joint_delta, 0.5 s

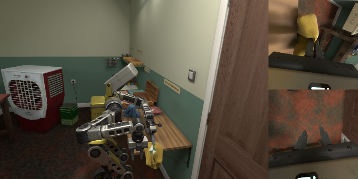R joints 87 131 -75 127 -81 99 -94, 151 -494 911, 0 0 -100, 100 2 0, 38. L joints 74 -10 -89 85 -110 52 -84, 328 -270 821, 1 -65 -76, 1 -76 65, 5. Torso joints 303. Base. Camera -30 -1246 1570, 19 93 -31, 98 -19 3

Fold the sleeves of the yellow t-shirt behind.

L494598490605489500512495 B500500500
